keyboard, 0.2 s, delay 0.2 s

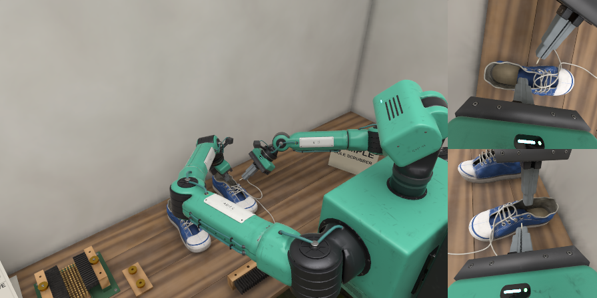R 58 983 1151, -70 69 -19, -45 -22 86, 1. L -23 974 1134, 29 94 20, 57 0 -82, 0. Base. Camera 1073, -2 59 81, 100 3 0

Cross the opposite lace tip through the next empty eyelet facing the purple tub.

R> a7 f3 s3 l1 x1
